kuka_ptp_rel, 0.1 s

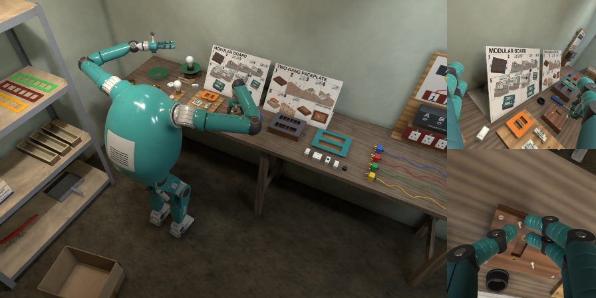R joints 54 76 -32 116 86 -94 -69, 424 -300 892, 0 8 -100, -47 88 7, 8, tips 0 -14 144, 12 12 145, -12 12 146. L joints 35 88 -7 118 133 -17 71, 533 213 1163, 64 -76 -7, -70 -62 35, 126, tips 0 75 145, 12 -74 147, -12 -74 147. Torso joints 445. Base. Camera -862 -991 2171, 58 35 -73, 51 -86 0

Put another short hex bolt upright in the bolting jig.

R: GRIP(12.7)
